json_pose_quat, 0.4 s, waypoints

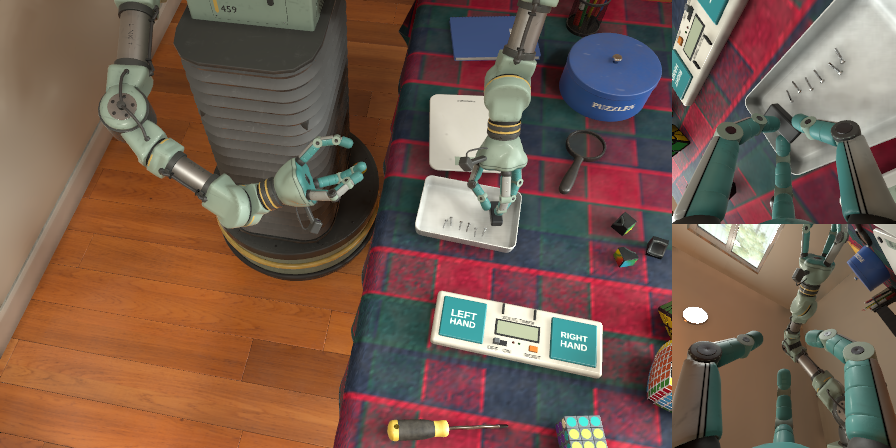R 421 278 191, -32 88 34, -95 -28 -16, 56, tips 0 -35 146, 32 18 147, -31 18 147. L 376 559 53, 47 11 -87, -22 -94 -24, 17, tips 0 19 146, 12 -7 144, -14 -9 145. Camera 1065 408 1045, -51 -13 -85, -19 98 -4
{"right": {"position": [0.421, 0.278, 0.191], "rotation": [0.524, -0.497, 0.287, 0.629], "gripper": 0.056, "thumb": [0.000, -0.035, 0.146], "index": [0.032, 0.018, 0.147], "middle": [-0.031, 0.018, 0.147]}, "left": {"position": [0.376, 0.559, 0.053], "rotation": [0.093, -0.958, 0.138, -0.234], "gripper": 0.017, "thumb": [0.000, 0.019, 0.146], "index": [0.012, -0.007, 0.144], "middle": [-0.014, -0.009, 0.145]}}

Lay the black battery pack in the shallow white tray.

{"right": {"position": [0.421, 0.279, 0.191], "thumb": [0.000, -0.036, 0.146], "index": [0.031, 0.018, 0.147]}, "left": {"position": [0.377, 0.560, 0.025], "rotation": [0.096, -0.955, 0.137, -0.245], "gripper": 0.002, "thumb": [-0.001, 0.004, 0.138], "index": [0.013, -0.007, 0.145], "middle": [0.000, 0.009, 0.133]}}
